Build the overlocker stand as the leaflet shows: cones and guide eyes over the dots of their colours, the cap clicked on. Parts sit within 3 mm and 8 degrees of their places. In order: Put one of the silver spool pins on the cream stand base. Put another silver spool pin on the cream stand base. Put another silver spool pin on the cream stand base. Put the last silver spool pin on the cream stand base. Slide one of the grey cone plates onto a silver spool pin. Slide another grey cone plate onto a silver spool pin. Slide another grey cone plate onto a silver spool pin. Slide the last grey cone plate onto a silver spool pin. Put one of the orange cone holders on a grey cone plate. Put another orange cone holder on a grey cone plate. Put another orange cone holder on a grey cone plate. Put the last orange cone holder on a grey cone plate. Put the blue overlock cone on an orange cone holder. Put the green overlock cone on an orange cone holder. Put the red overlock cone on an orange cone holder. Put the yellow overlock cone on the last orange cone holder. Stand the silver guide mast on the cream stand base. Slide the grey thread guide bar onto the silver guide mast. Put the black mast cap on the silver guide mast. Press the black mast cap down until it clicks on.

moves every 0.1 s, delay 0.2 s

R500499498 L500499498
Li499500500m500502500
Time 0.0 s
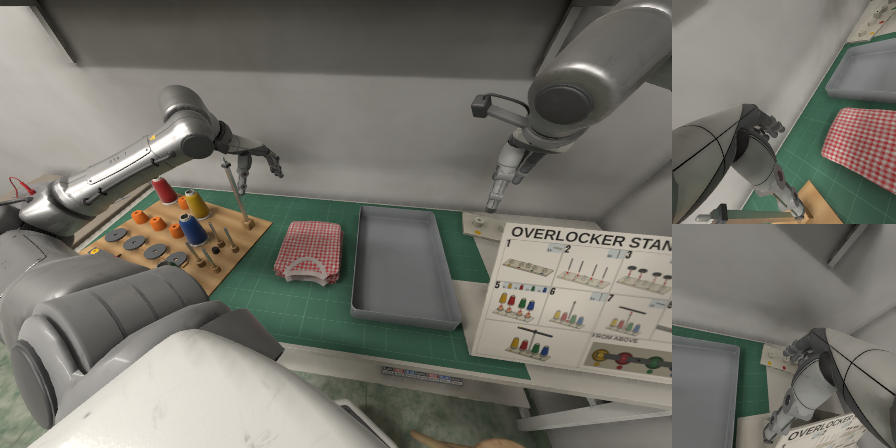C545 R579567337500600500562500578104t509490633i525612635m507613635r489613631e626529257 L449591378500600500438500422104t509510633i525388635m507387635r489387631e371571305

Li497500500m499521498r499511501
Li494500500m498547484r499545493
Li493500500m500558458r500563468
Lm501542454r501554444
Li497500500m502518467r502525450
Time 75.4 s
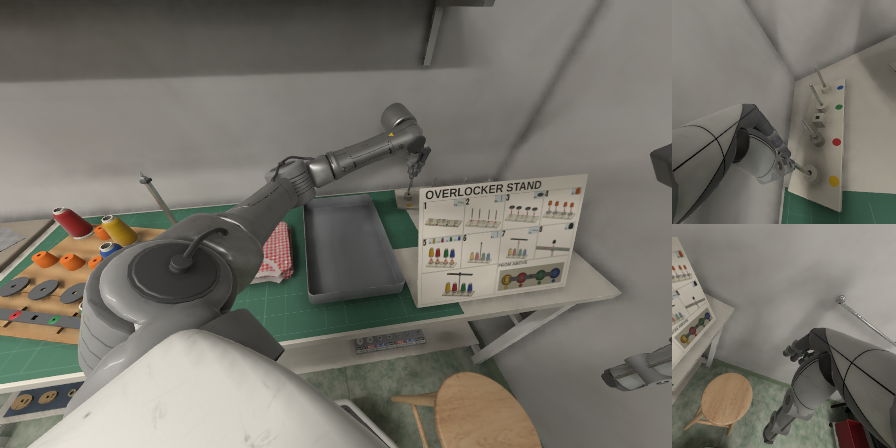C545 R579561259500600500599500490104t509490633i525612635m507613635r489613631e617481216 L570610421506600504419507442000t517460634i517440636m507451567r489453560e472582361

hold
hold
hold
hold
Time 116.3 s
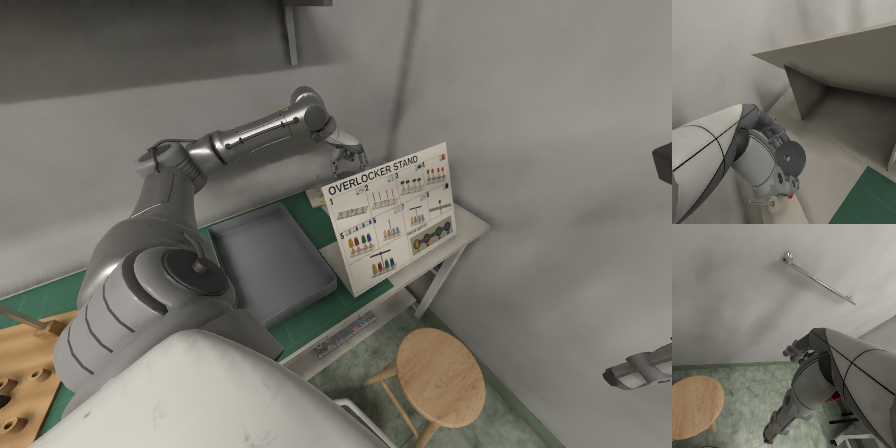C545 R579560259500600500599500490104t509490633i525612635m507613635r489613631e618481215 L511597402500600500403501477050t513483634i525416635m508419635r489454560e414567352

L508499517501485500500t498484498
L509501519501483500500t498485498
L509502520501482500500t498485498
L509502520501481500500t498485498
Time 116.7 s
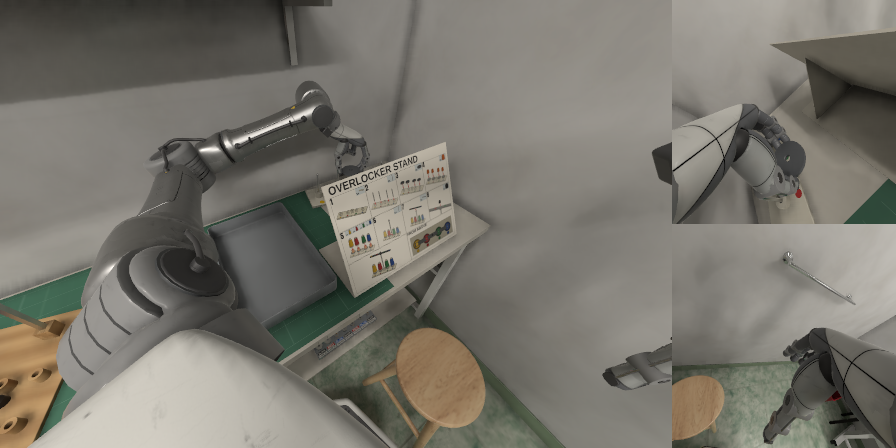C545 R579560259500600500599500490104t509490633i525612635m507613635r489613631e618481215 L514597409500600500409500458050t513483634i525416635m507418635r489454560e418568354

L509503520501481500500t498484498
L509503520500481500500t498484498
L509503521500481500500t498484498
L509502521501481500500t498485498
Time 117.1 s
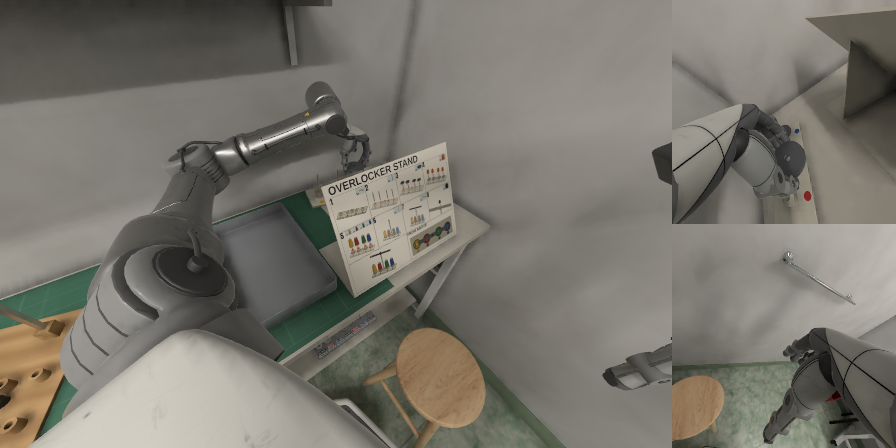C545 R579560259500600500599500490104t509490633i525612635m507613635r489613631e618481215 L517599418500600499424500436050t513483634i525416635m507418635r489454560e425571357

L509502520501481500500t498485497
L509502520501481501500t498484497
L509502520501481501500t498484498
L509503520501481500500t498485498
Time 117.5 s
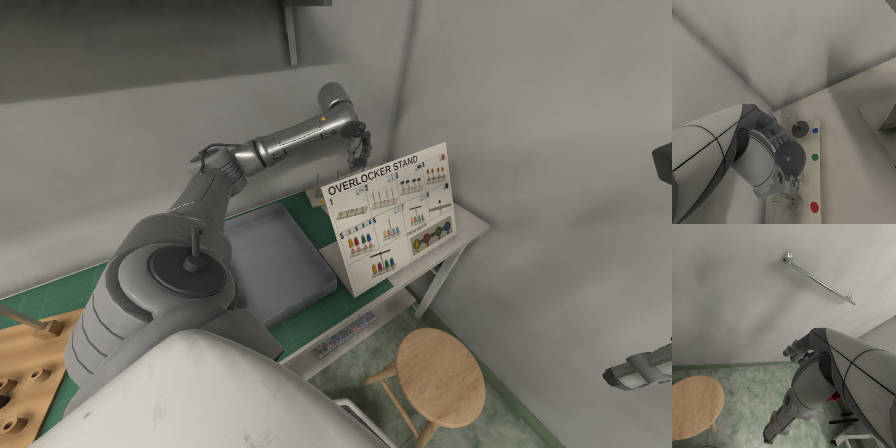C545 R579560259500600500599500490104t509490633i525612635m507613635r489613631e618480215 L521600427500600499444499417050t513483634i525416635m507418635r489454560e435573360

L509504520501481500500t498485498
L508504518501484500500t498484498
L507505516501487500500t498484498
L506509512501491501500t498484498
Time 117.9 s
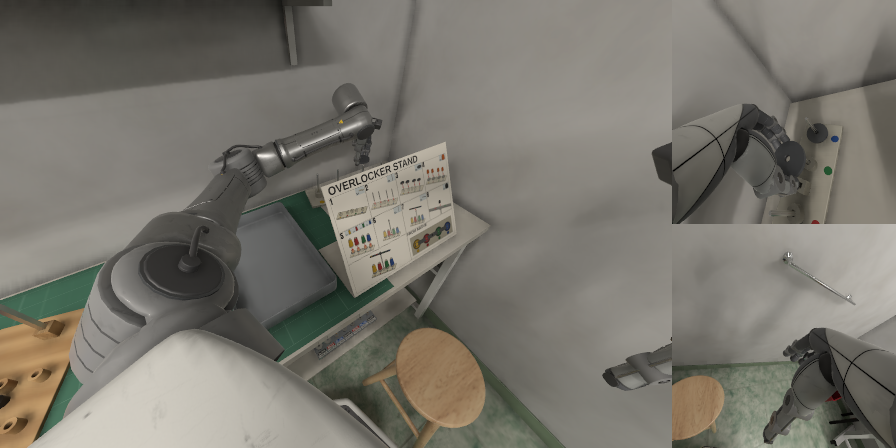C545 R579560259500600500599500490104t509490633i525612635m507613635r489613631e618480215 L525602436500600499467499406050t513483634i525416635m507418635r489454560e446575362

L505515509t498484497
L502515505t498484497
L500509501t498485497
L500502499t498485498
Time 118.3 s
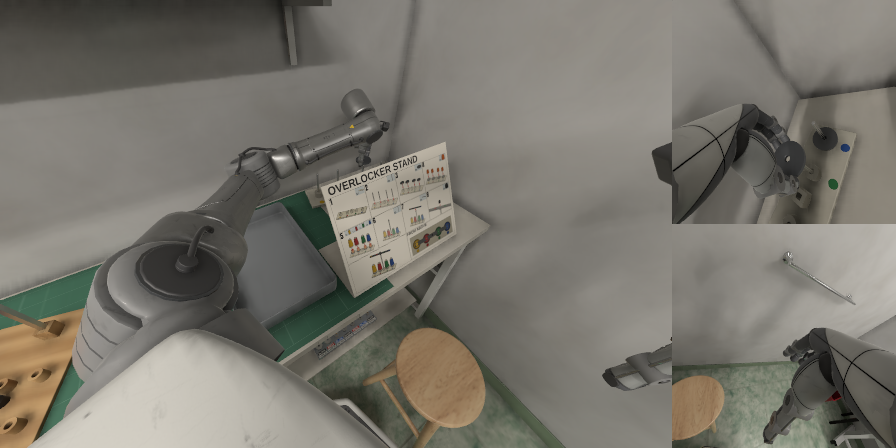C545 R579560259500600500599500490104t509490633i525612635m507613635r489613631e617480215 L526608440499600499474499403050t513483634i525416635m507418635r489454560e451577362

Lt498485498
Lt498485498i500506500
Lt498484498
Lt498484498
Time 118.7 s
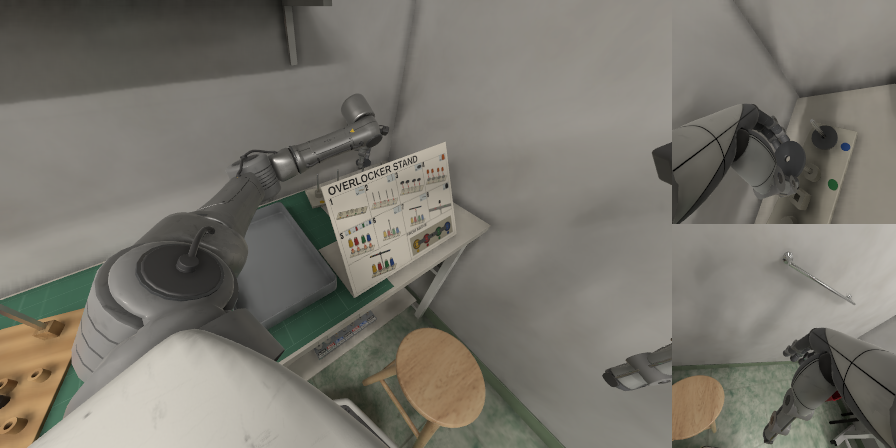C545 R579560259500600500599500490104t509490633i525612635m507613635r489613631e618480215 L526609441499600500474500403050t513483634i525416635m507418635r489454560e451578362

Lt498485498
Lt498485497
Lt498485497
L501500499t498485497
L501502499t498485498
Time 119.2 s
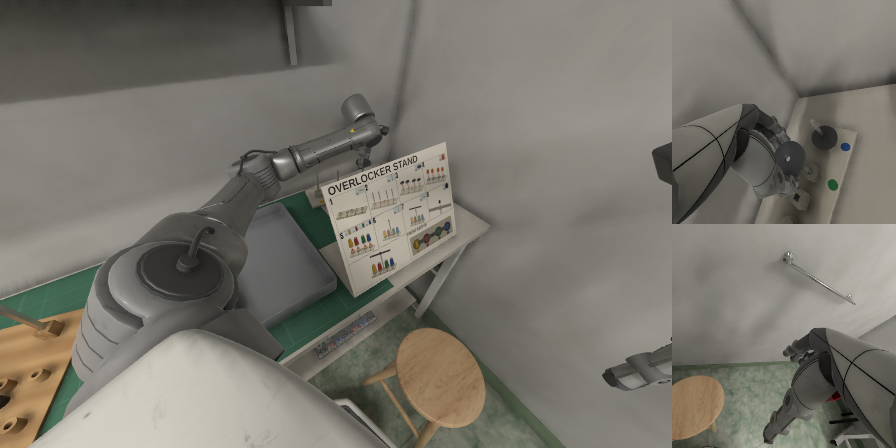C545 R579560259500600500599500490104t509490633i525612635m507613635r489613631e618480215 L526609441500600500474500403050t513483634i526416636m507418635r489454560e451578362

L501503499t498485498
L500504499t498485498
L500505499t498485498
L500505498t498485498
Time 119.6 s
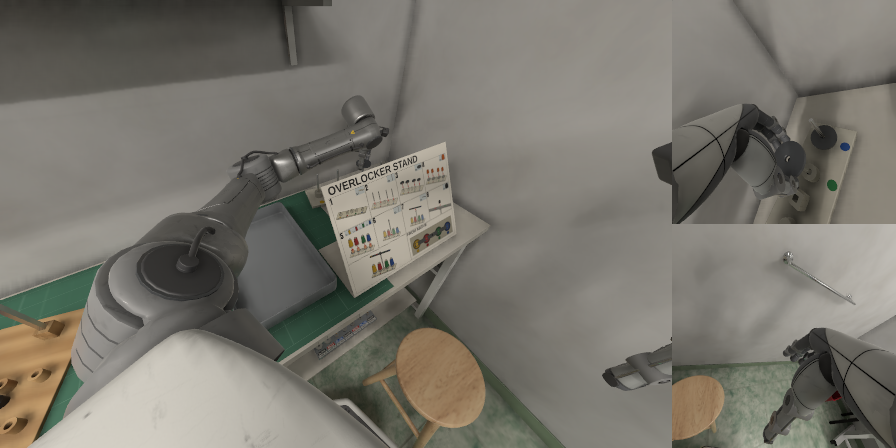C545 R579560259500600500599500490104t509490633i525612635m507613635r489613631e618480215 L527611441500600500474500403050t513483634i526416636m507418635r489454560e452578362

L500504498t498484498
L500502498t498484498
Lt498485498
Lt498485498
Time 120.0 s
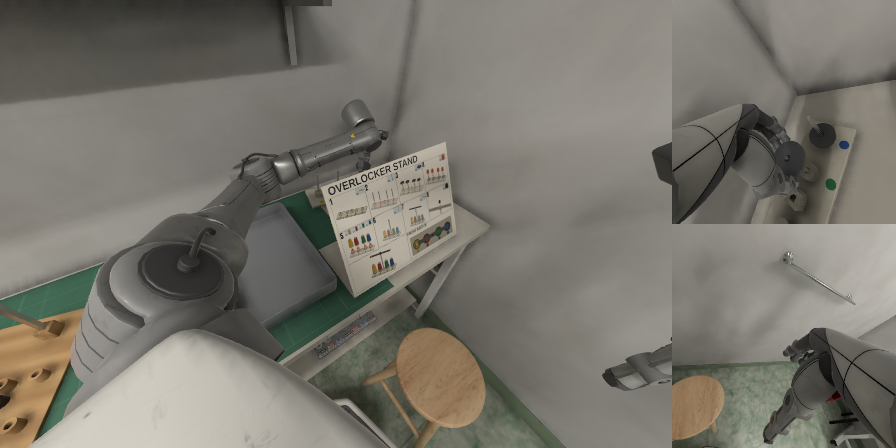C545 R579560259500600500599500490104t509490633i525612635m507613635r489613631e618480215 L527613441499600500474500403050t513483634i526416636m507418635r489454560e451580361

Lt498485498
Lt498485498
Lt498484498
Lt498484498
Lt498485498
Lt498485497
Lt498485497
Lt498485498
Lt498485498
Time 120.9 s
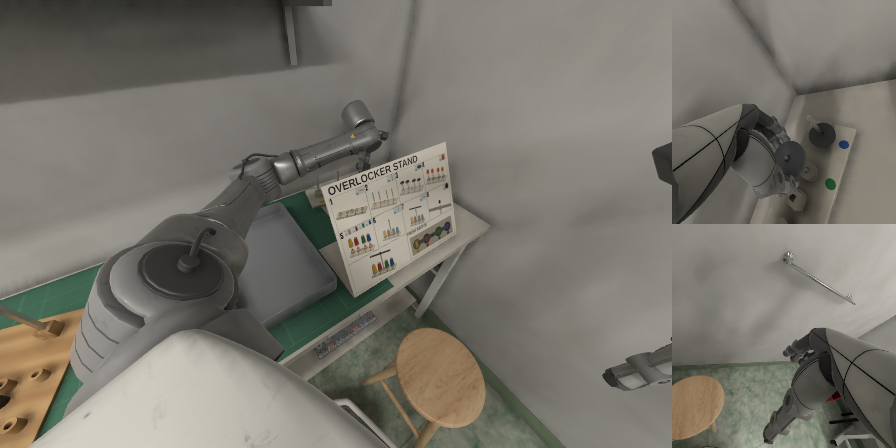C545 R579560259500600500599500490104t509490633i525612635m507613635r489613631e618480215 L527613441500600500474500403050t513483634i526416636m507418635r489454560e451580361

L501501499t498485498
L501506498t498484498
L500514498t498484498
L500521498t498485498
L500526499t498485498e502510497
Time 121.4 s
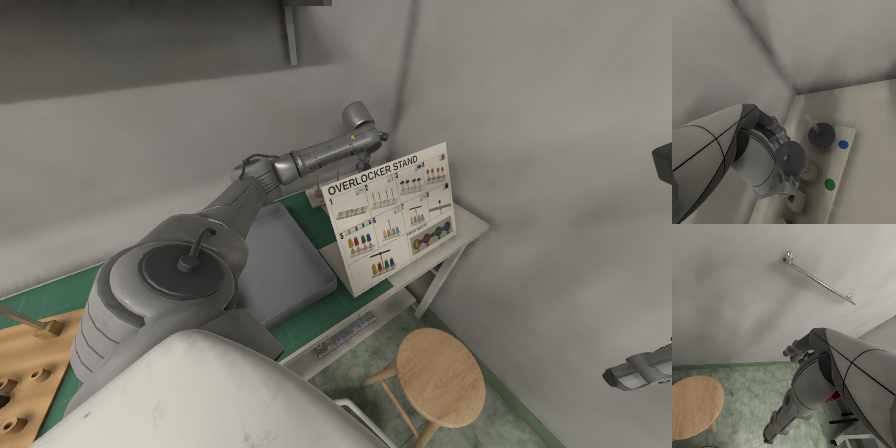C545 R579560259500600500599500490104t509490633i525612635m507613635r489613631e618480215 L527615441499600500474500403050t513483634i526416636m507418635r489454560e452581361

L500527499t499485498
L499523498t499485498
L500516498t499484498
L500509498t499492499i499503499m500504499
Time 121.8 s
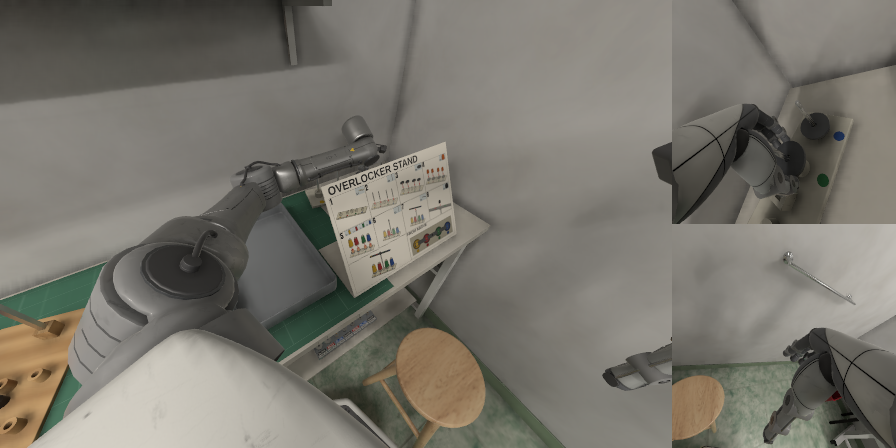C545 R579560259500600500599500490104t509490633i525612635m507613635r489613631e618480215 L527626441499600500474500403050t513483634i526416636m507418635r489454560e452586359

L500504498t500501500i500501500m500501500
L500501498i500499500m500499500
hold
Lt500501500i500499500m500499500
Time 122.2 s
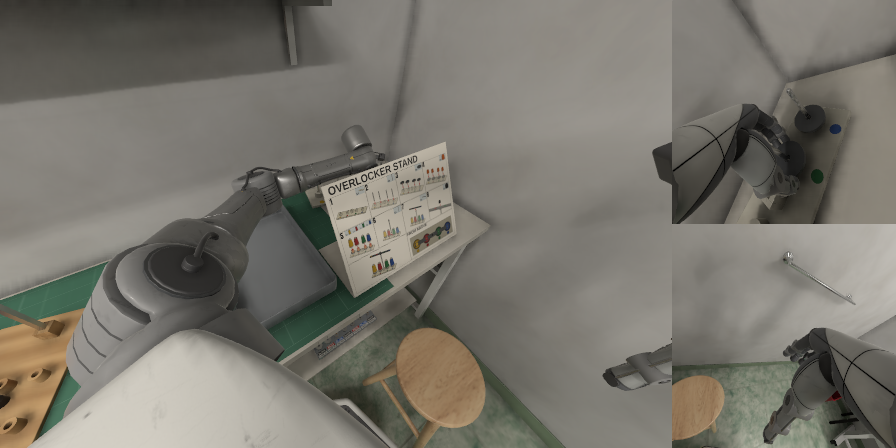C545 R579560259500600500599500490104t509490633i525612635m507613635r489613631e618480215 L527630441500600500474500403052t513485634i526415636m507418635r489454560e452587359

Li500499500m500499500
Lt499505500i500495500m500495500r500500501
Li500494500m500492500r500502505
Lr500501506
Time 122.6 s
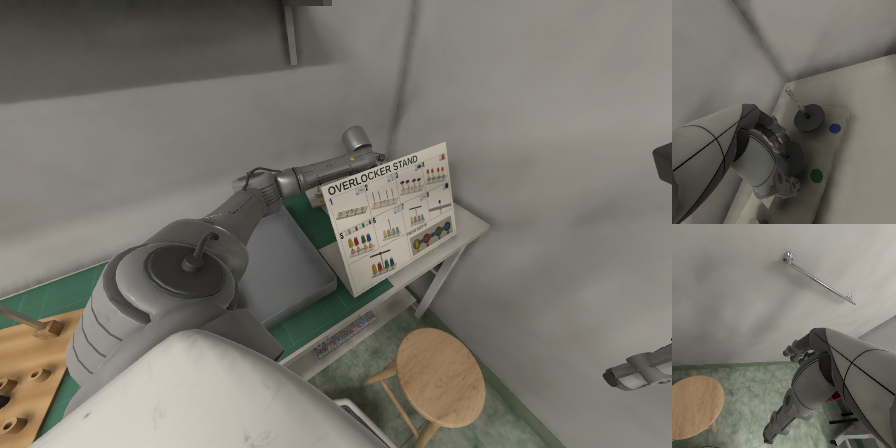C545 R579560259500600500599500490104t509490633i525612635m507613635r489613631e618480215 L527630441500600500474500403055t513486634i526414636m507416635r489454560e452587359

Lt500501500i500498500m500497500r500501506
L500496499t500501500i500499500m500498500r500501506
L500488499t500502500i500498500m500498500
L499476497r500501503
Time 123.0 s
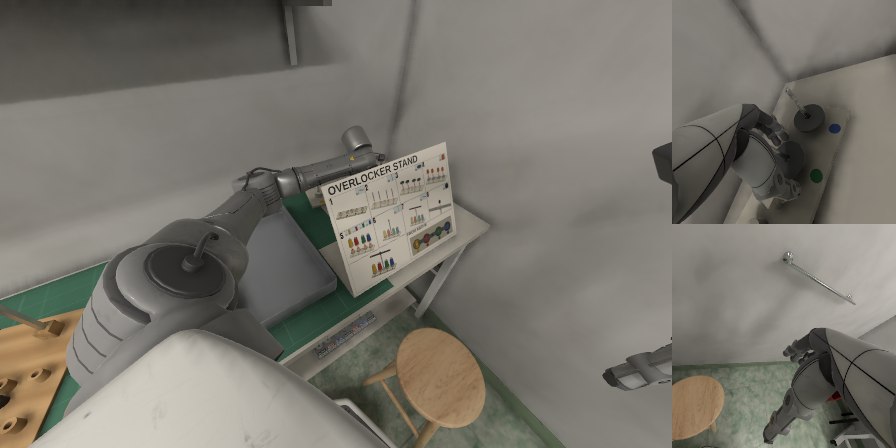C545 R579560259500600500599500490104t509490633i525612635m507613635r489613631e618480215 L527630441500600500474500403065t512490634i526409636m507409635r489455567e452587359

L498463494
L497455489500501500500r500500501
L494450483500503500500
L492449476500505500500e481478503
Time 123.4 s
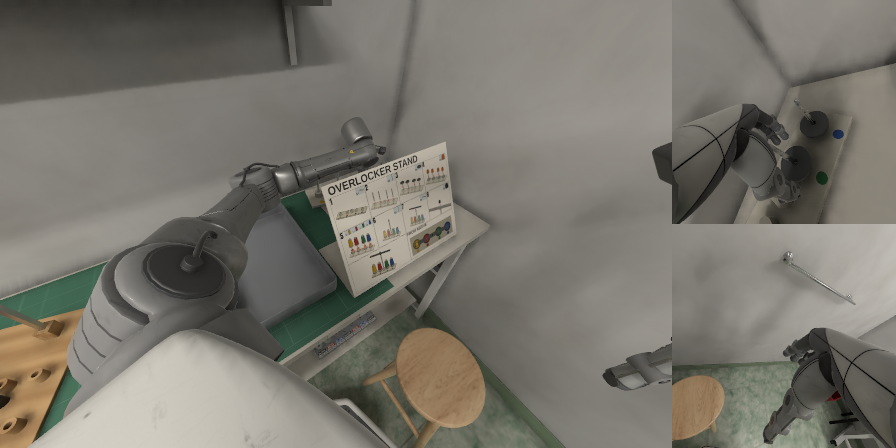C545 R579560259500600500599500490104t509490633i525612635m507613635r489613631e617480215 L526619439500600500474500403068t512491634i526407636m507407635r489457571e449582360

L489452470499507500500e476478501
L487456465499508500500e473480499
L486460460499509500500
L485463458499510500500
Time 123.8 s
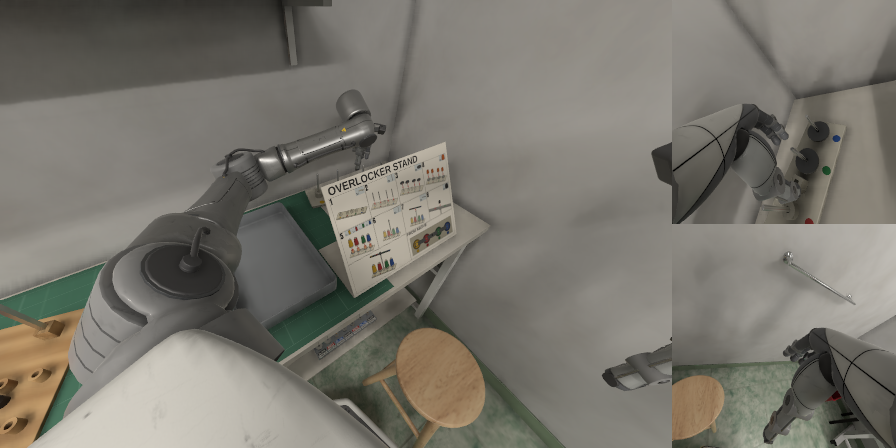C545 R579560259500600500599500490104t509490633i525612635m507613635r489613631e618481216 L523600429500600501467501406069t512491634i526407636m507407635r489456571e439574361

L484465456499511500500
L483468454499511501500
L483469454499511501500
L484471455499511500500
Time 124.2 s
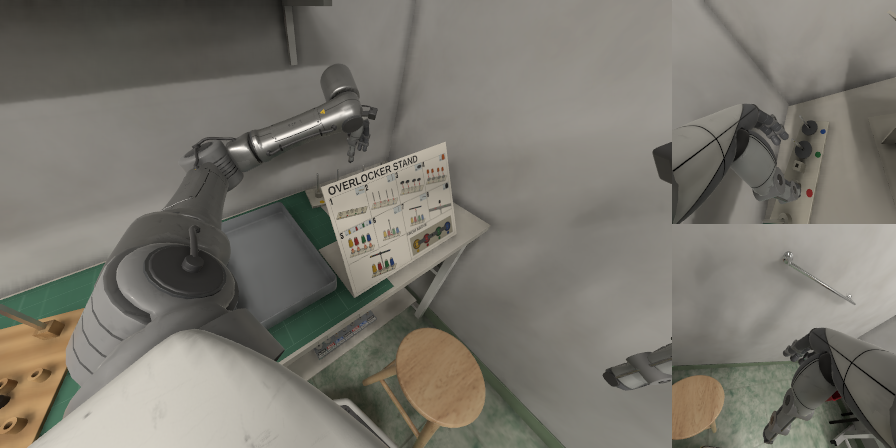C545 R579560259500600500599500490104t509490633i525612635m507613635r489613631e618481215 L517585412500600501454501411069t512491634i526407636m507407635r489456571e425566358

L486474459498511500500
L488482466498508500500
L492493475499505500500
L495501484
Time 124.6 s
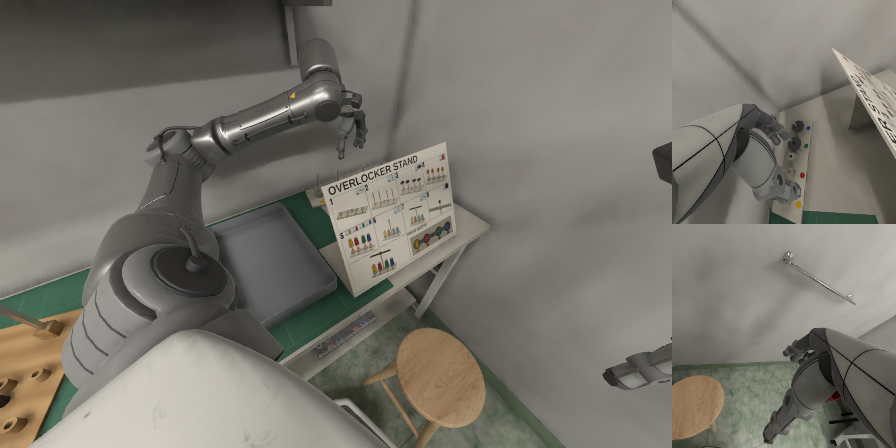C545 R579560259500600500599500490104t509490633i525612635m507613635r489613631e618481216 L510574395500600501441501419069t512491634i526407636m507407635r489456571e415559354

L498502492
hold
hold
B500500501
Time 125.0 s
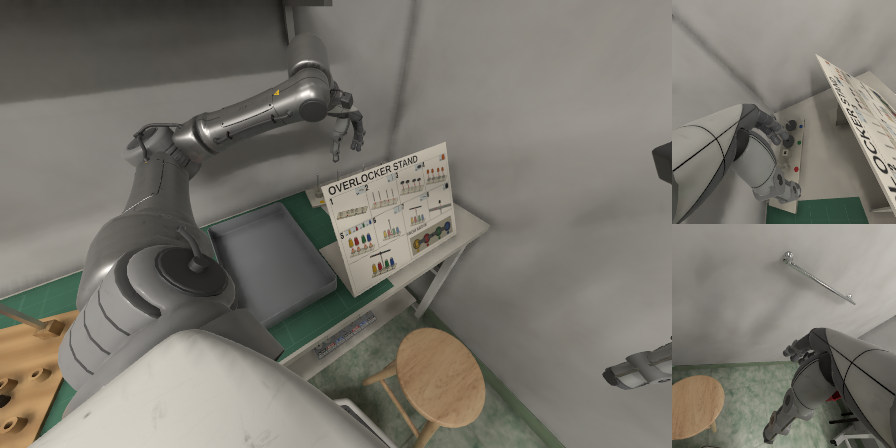C545 R579560259500600500599500490104t509490633i525612635m507613635r489613631e618481216 L508574390500600501439501421069t512491634i526407636m507407635r489456571e412559352

B499500506
B496499513
B494498521
L499498497500500500500 B492498529
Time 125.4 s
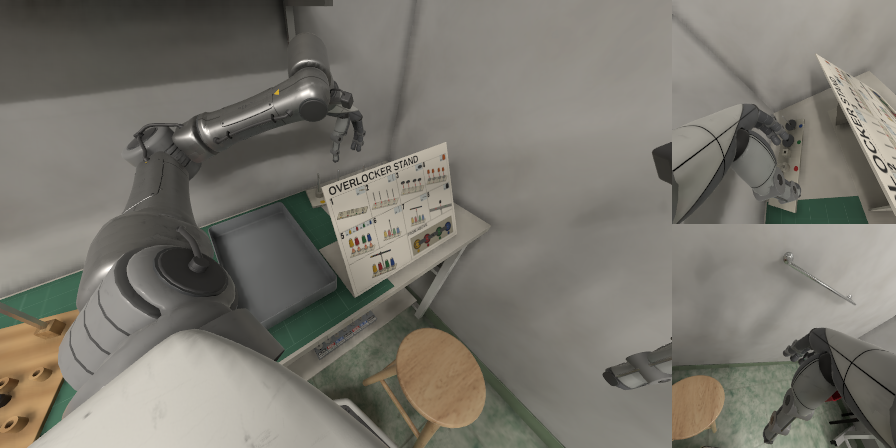C545 R579560259500600500599500490104t509490633i525612635m507613635r489613631e617481216 L508574390500600500439500421069t512491634i526407636m507407635r489456571e411559351

B490497537
B488497545
B487496552
B485496558
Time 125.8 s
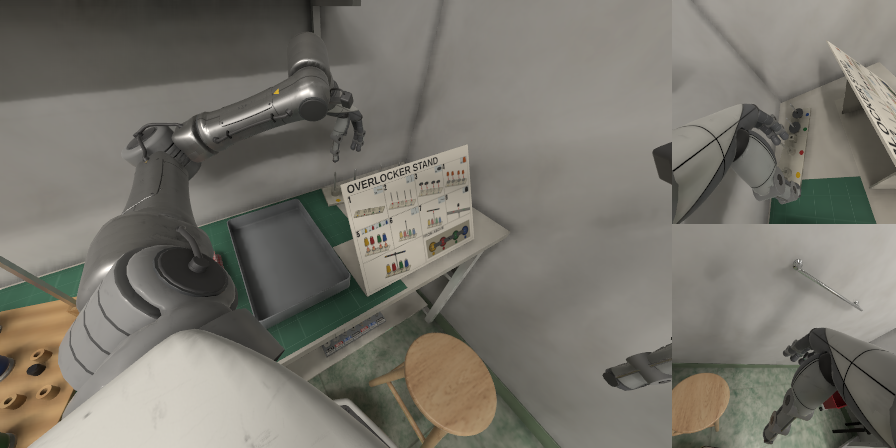C545 R579560259500600500599500490104t509490633i525612635m507613635r489613631e617480217 L508574390500600500439500421069t512491634i526407636m507407635r489456571e409559350

B483495564
B482494569
B481493574
B480493578
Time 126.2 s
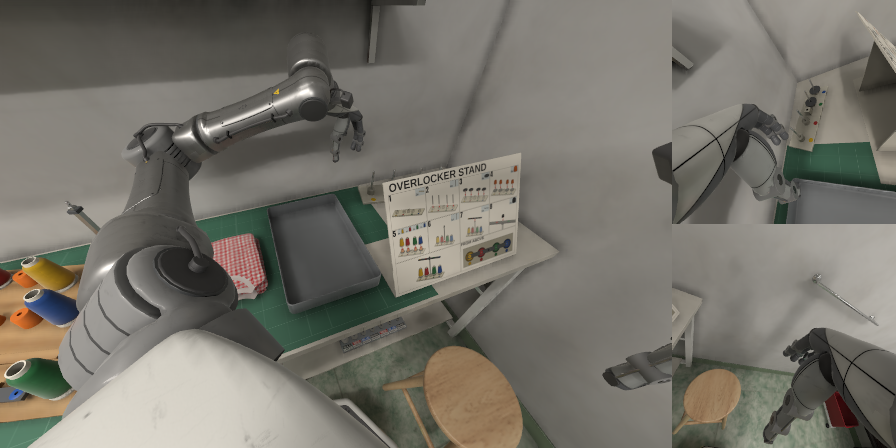C545 R579560259500600500599500490104t509490633i525612635m507613635r489613631e617480217 L508574390500600500439500421069t512491634i526407636m507407635r489456571e408559349

B479493581
B478493584
B478493586
B478493587
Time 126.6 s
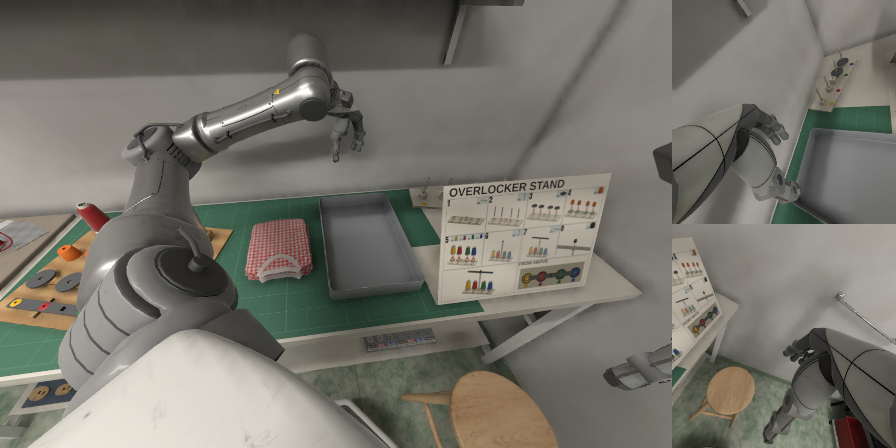C545 R579560259500600500599500490104t509490633i525612635m507613635r489613631e617481218 L508574390500600500439500421069t512491634i526407636m507407635r489456571e408559348

B478493587
B477493587
B478493585
B478493583
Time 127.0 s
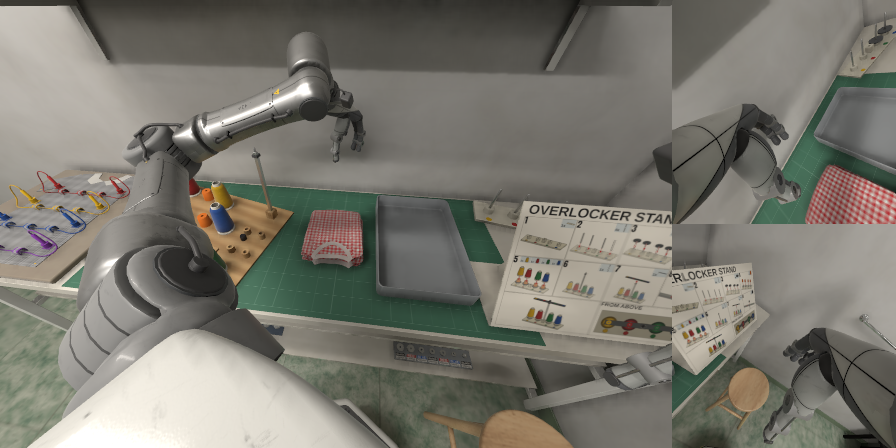C545 R579560259500600500599500490104t509490633i525612635m507613635r489613631e617481218 L509574390500600500439500421069t512491634i526407636m507407635r489456571e408559348

B479493580
B480493577
B481494573
B482494568
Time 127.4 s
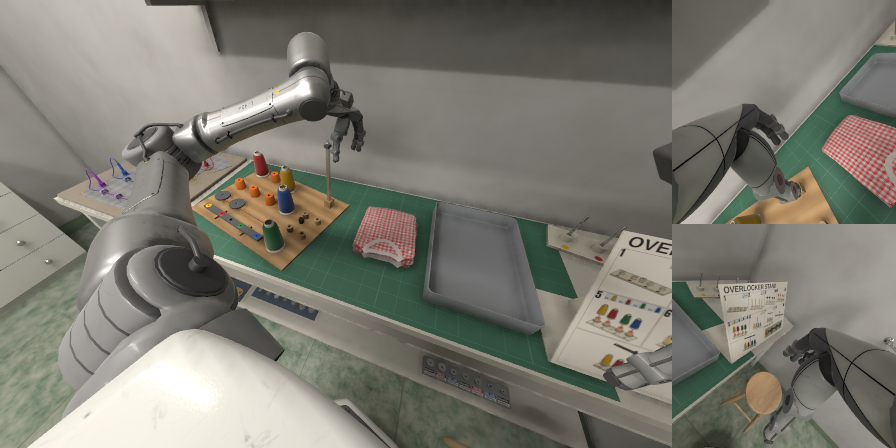C545 R579560259500600500599500490104t509490633i525612635m507613635r489613631e618481218 L509574390500600500439500421069t512491634i526407636m507407635r489456571e409559349

L500499499 B484495562
B486496556
B487496550
B489497542
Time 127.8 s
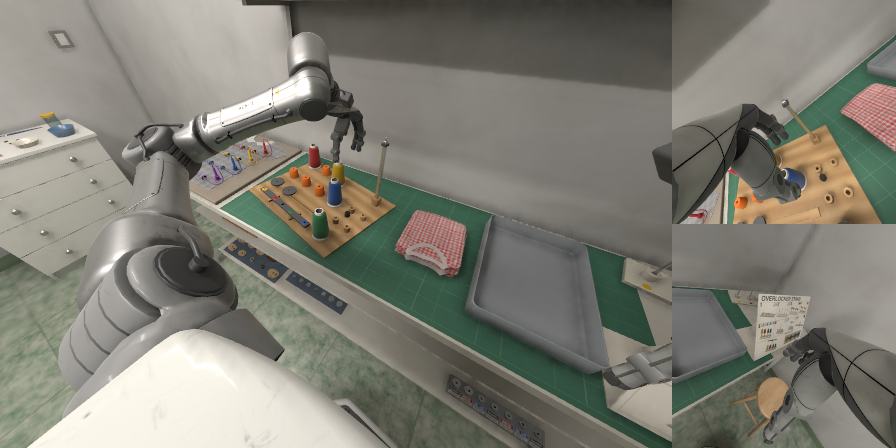C545 R579560259500600500599500490104t509490633i525612635m507613635r489613631e618481217 L509574390500600500439500421069t512491634i526407636m507407635r489456571e410559350

B491497535
B493498527
B495498520
B497500511
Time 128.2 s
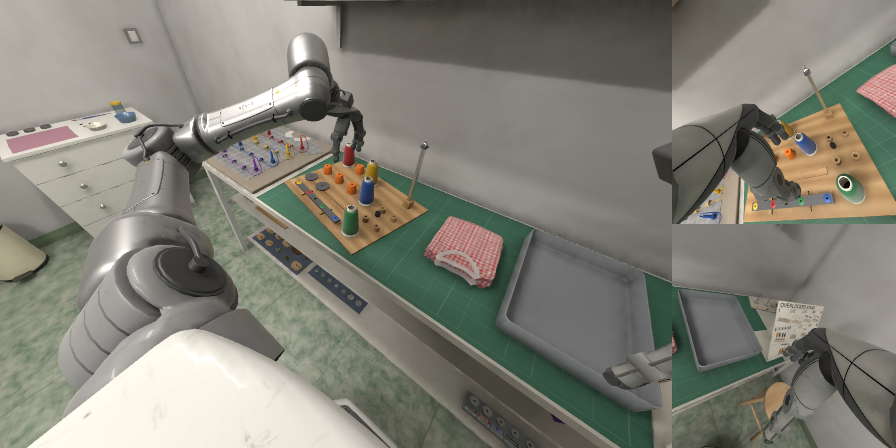C545 R579560259500600500599500490104t509490633i525612635m507613635r489613631e618481216 L509574390500600500439500421069t512491634i526407636m507407635r489456571e412559352

hold
hold
hold
hold
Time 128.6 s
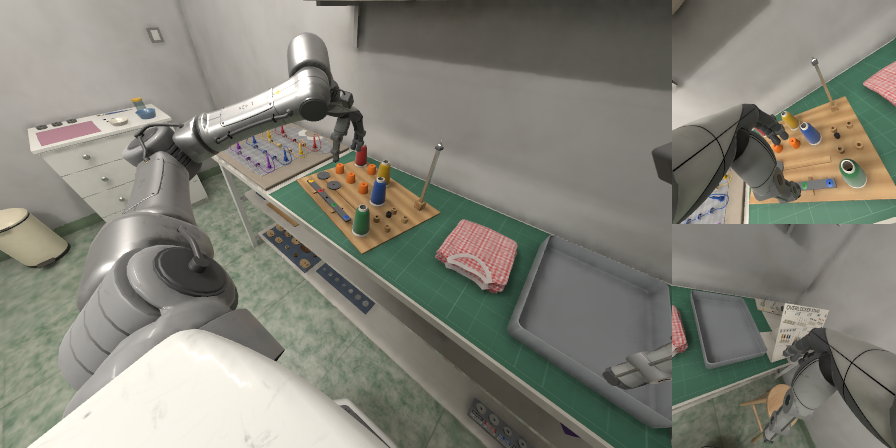C545 R579560259500600500599500490104t509490633i525612635m507613635r489613631e618481216 L509574390500600500439500421069t512491634i526407636m507407635r489456571e413559353

hold
hold
hold
L500494501
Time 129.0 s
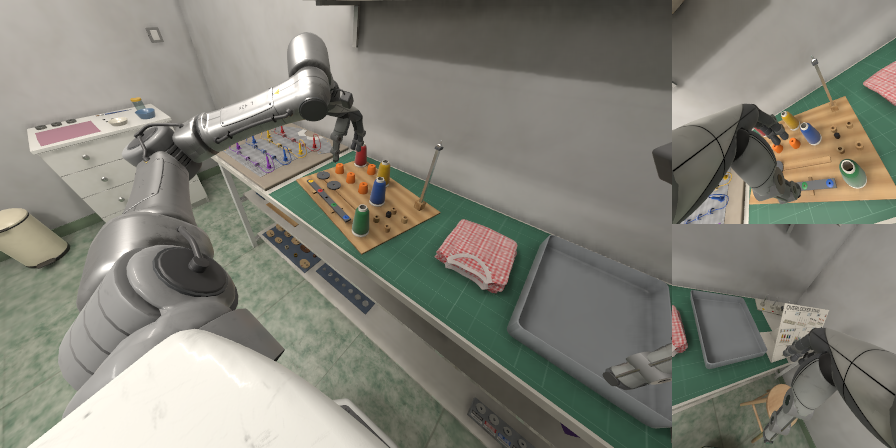C545 R579560259500600500599500490104t509490633i525612635m507613635r489613631e618481216 L508574390500600500439500421069t512491634i526407636m507407635r489456571e412559352

L499490505
L497495512500499500500
L495507519500497500500
L494520527500495500500
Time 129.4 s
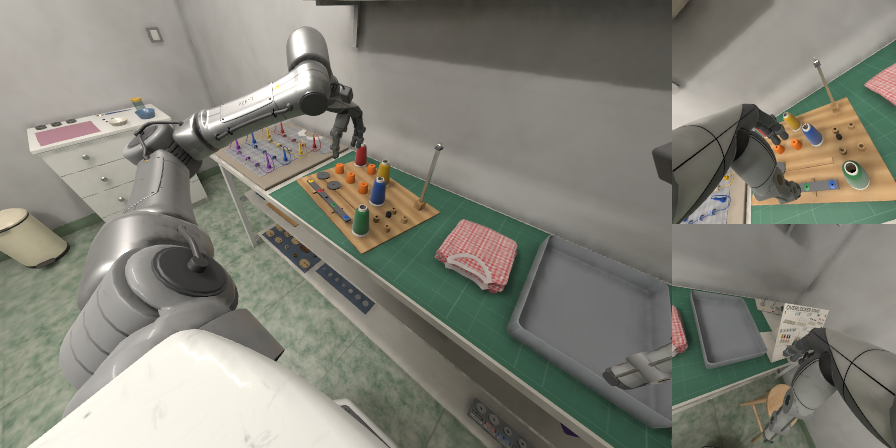C545 R579560259500600500599500490104t509490633i525612635m507613635r489613631e618481216 L508572393500600500439500421069t512491634i526407636m507407635r489456571e413558353

L493529532500494500500
L493534535501493500500
L493535536501492500500
L493536536501492500500
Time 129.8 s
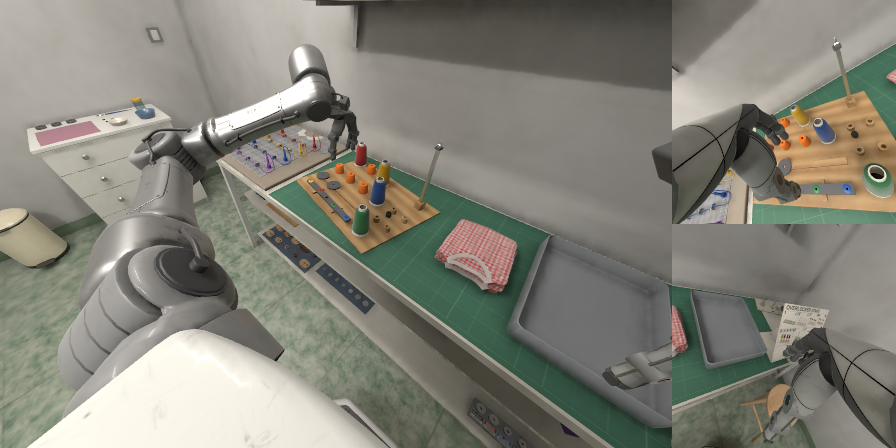C545 R579560259500600500599500490104t509490633i525612635m507613635r489613631e618481215 L505583406500600499446500416069t512491634i526407636m507407635r489456571e414564353

L492536536501493500500
L492537535501493500500
L492537535501493500500
L493538535502493500500
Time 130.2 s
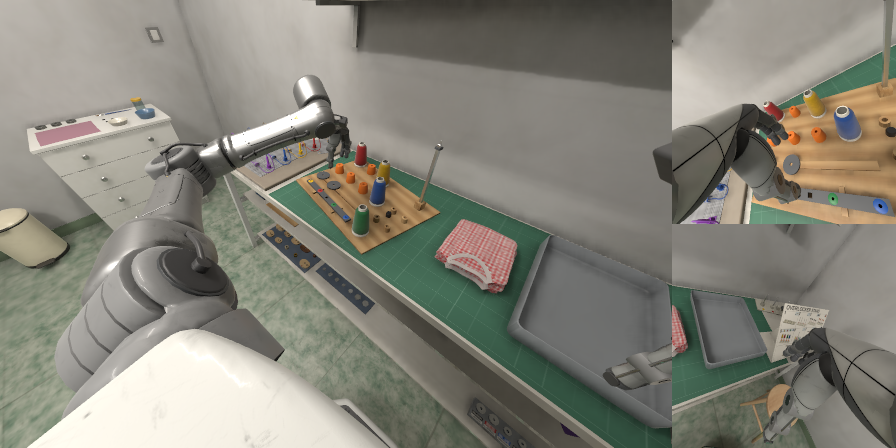C545 R579560259500600500599500490104t509490633i525612635m507613635r489613631e618481215 L502598421500600499455499411069t512491634i526407636m507407635r489456571e417572353

L493539533502493500500
L494539529501494500500
L495538525501496500500
L497532516
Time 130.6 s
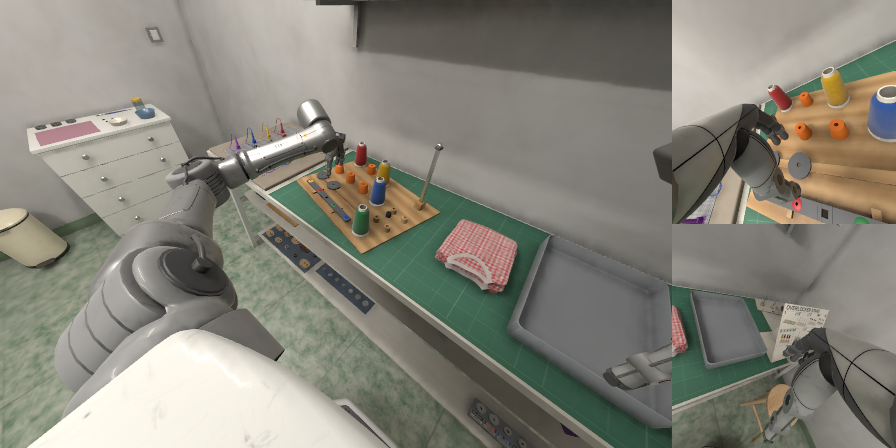C545 R579560259500600500599500490104t509490633i525612635m507613635r489613631e618481215 L499615436500600499463499407069t512491634i526407636m507407635r489456571e423580354

L498525507
L499515501501499500500
L500505500
L500500499
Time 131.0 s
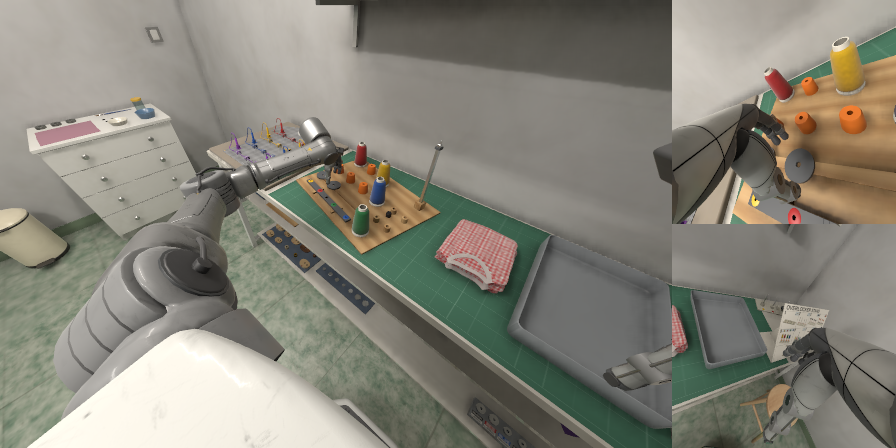C545 R579560259500600500599500490104t509490633i525612635m507613635r489613631e618481215 L498626440500600500465500406069t512491634i526407636m507407635r489456571e426585353

hold
hold
hold
L501506499
L502513498500500501500t500499500i500501500m499502500
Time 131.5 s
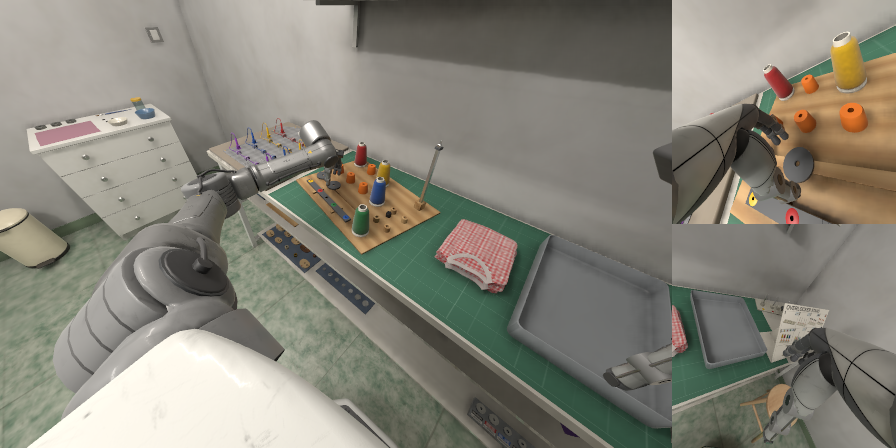C545 R579560259500600500599500490104t509490633i525612635m507613635r489613631e618481215 L498627441500600500465500406069t512491634i526407636m507407635r489456571e426585353

L502518498t501496500i500504500m499505500
L501516499m500505500
L500510498t501496500i500504500m500505500
L500503498501500500500t501496500i500505500m500505500
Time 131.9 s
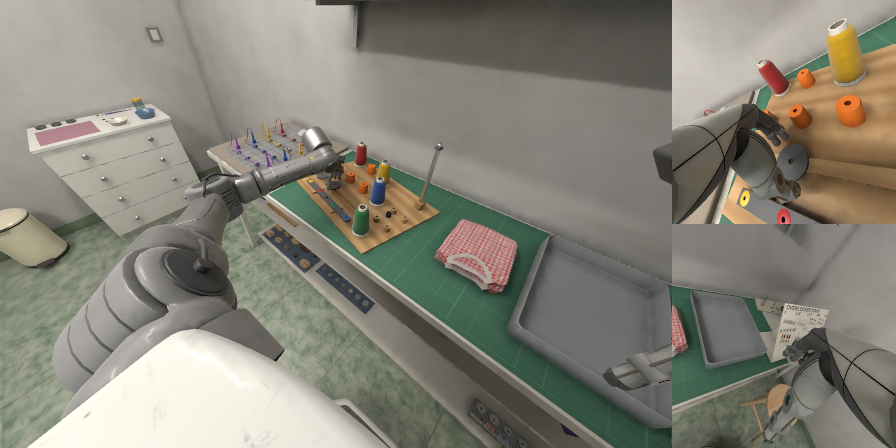C545 R579560259500600500599500490104t509490633i525612635m507613635r489613631e618481215 L498633441500600500465500406062t512489634i526410636m507411635r489456571e428589353

Lt501496500i500505500m500505500
Lt501496500i500505500m500505500
Lt501496500i500505500m500505500
Lt500501500i500506500m500502500
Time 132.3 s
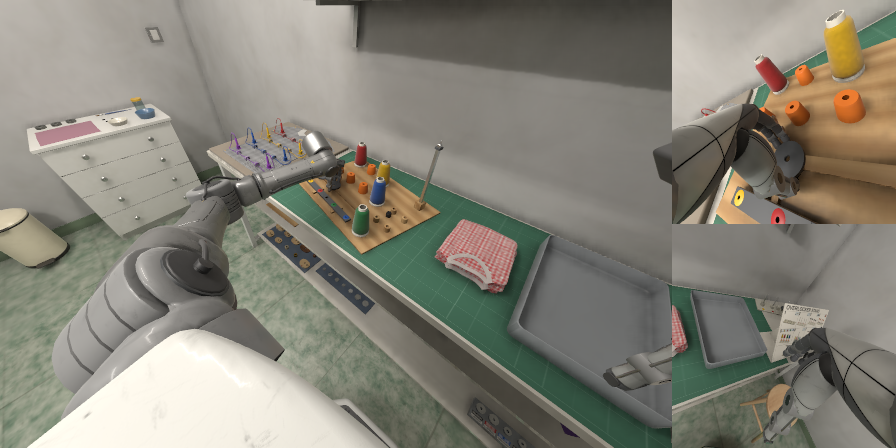C545 R579560259500600500599500490104t509490633i525612635m507613635r489613631e618481215 L498634441500600500465500406052t513484634i526415636m507416636r489456571e428589352

Lt500501500i500506500m500500499
Lt500496499i500501499m500502499
Lt501488499i499502499m500505499r500500498
Lt501483498i499504499m500507499r500500497
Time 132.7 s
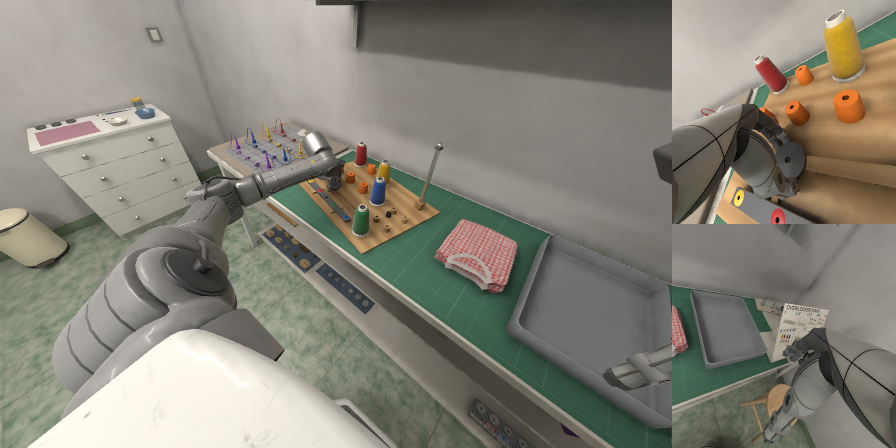C545 R579560259500600500599500490104t509490633i525612635m507613635r489613631e618481215 L498634441500600500465500406051t513486634i526420636m507418635r489456571e428589352

Lt501484498i499507499r500500497
Lt501485498i499508499m500508498r500500497
L500497498t501486498i499509499r500500497
L500489497t501486498r500500497
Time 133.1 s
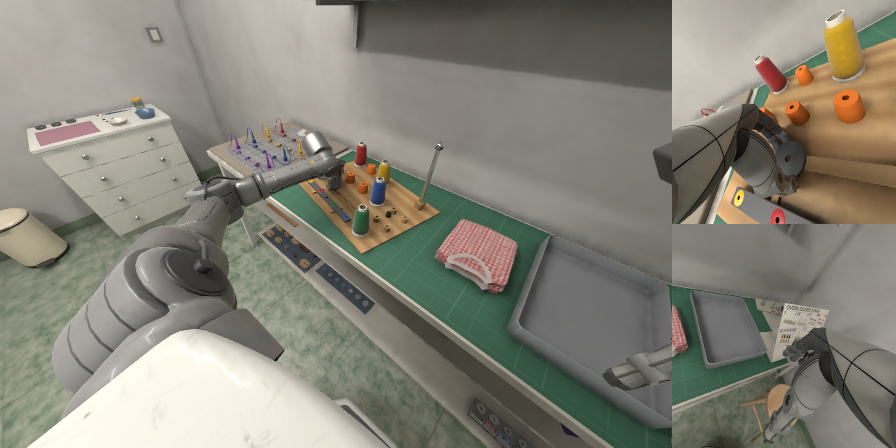C545 R579560259500600500599500490104t509490633i525612635m507613635r489613631e618481215 L498634441500600500465500406048t513482634i526418635m507419635r489456568e428589352

L501480494t501485498i499508499r500499497
L505470484500501500500t501485498r500499497e493486503
L509464473500503500500t501485498r500499497
L512462463500505500500t501485498r500499497
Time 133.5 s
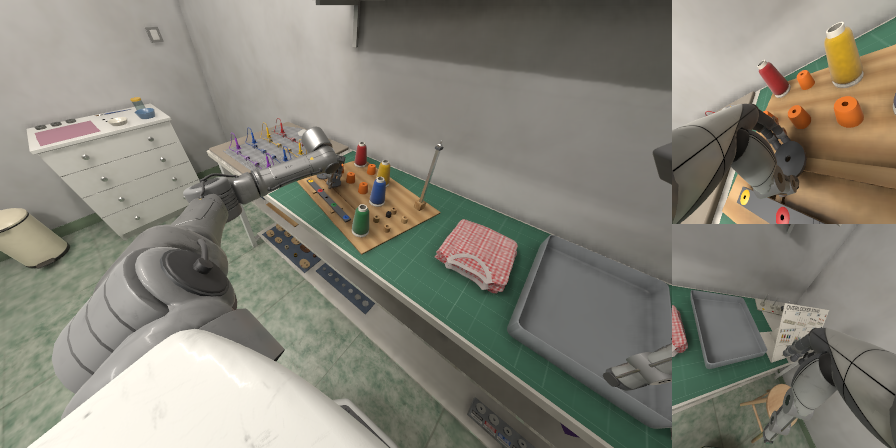C545 R579560259500600500599500490104t509490633i525612635m507613635r489613631e618480215 L499628438500600501465500406048t513483634i526419636m507419635r489455564e425586353

L513463457499506500500t501485498
L514465454499506500500t501485498r500499498
L516466452499506500500t501485498r500499499
L516467452499507500500t501485498
